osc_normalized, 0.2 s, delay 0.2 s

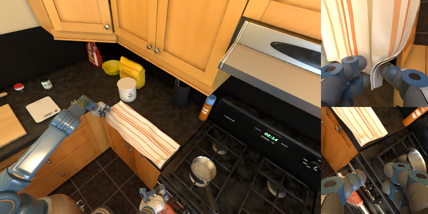R 466 -202 1076, 77 28 -57, 61 -59 53, 24, tips 0 -24 116, 15 23 118, -15 23 118. L 624 477 947, 53 0 -85, -85 0 -53, 16, tips 0 20 116, 15 -20 118, -15 -18 118. Camera 296 -293 1870, 53 41 -74, 67 -74 8

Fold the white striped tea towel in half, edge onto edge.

[0.000, 0.000, 0.000, 0.000, 0.000, 0.000, 0.59, 0.000, 0.000, 0.000, 0.000, 0.000, 0.000, 0.000, 0.000, 0.000, -0.021, 0.000, -0.014, 0.000, 0.000, 0.000, 1.00, 0.000, -0.021, -0.006, 0.000, 0.029, 0.014, 0.000, 0.024, 0.002]
